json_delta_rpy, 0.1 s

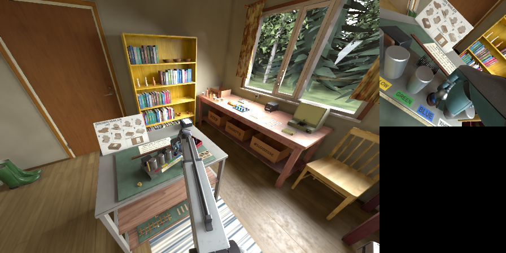R 710 -291 114, 0 0 -100, 100 9 0, 15, tips 14 31 122, 23 60 122, 5 62 122, -8 29 64, -17 31 57. Base. Camera 23 114 798, 67 -54 -51, -63 -78 0

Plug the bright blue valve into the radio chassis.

{"arm": {"position": {"x": 0.2, "y": 0.0, "z": -4.0}, "grip": 0.00}}
